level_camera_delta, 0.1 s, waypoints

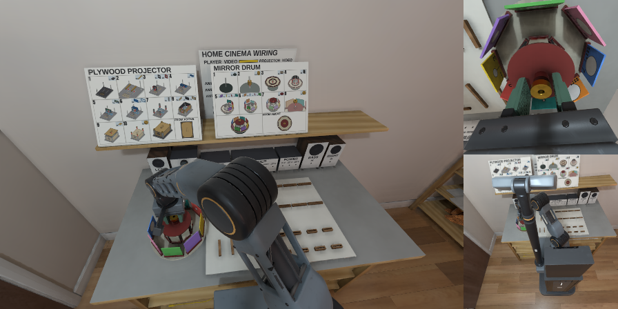R -212 588 357, 0 100 0, -99 0 -16, 38. Base. Head -6 39. Camera 740, 0 63 78, 100 0 0

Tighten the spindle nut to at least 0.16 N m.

R500500500500500500480 B501500500 E497501
